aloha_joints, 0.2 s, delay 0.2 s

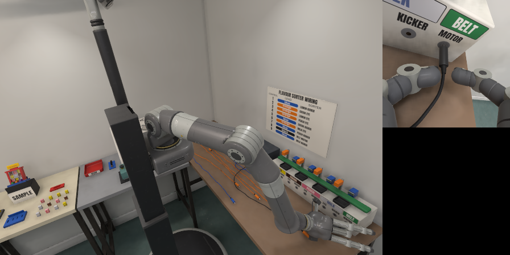R joints 69 85 15 82 -32 -51 70, 573 -535 39, 82 -34 -45, -11 -87 47, 12, tips 0 -19 157, 30 109 168, 0 17 161, -30 110 169. Torso joints 944. Base. Camera -149 -779 882, 36 82 -45, 88 -46 -14
[1.208, 1.485, 0.263, 1.437, -0.567, -0.890, 1.217, 0.08, 0.000, -0.019, 0.157, 0.030, 0.109, 0.168, 0.000, 0.017, 0.161, -0.030, 0.110, 0.169, 0.944, 0.000, 0.000, 0.000]

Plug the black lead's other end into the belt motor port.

[1.201, 1.473, 0.257, 1.446, -0.554, -0.866, 1.210, 0.04, 0.000, -0.015, 0.157, 0.030, 0.125, 0.157, 0.000, 0.012, 0.160, -0.030, 0.125, 0.157, 0.944, 0.000, 0.000, 0.000]
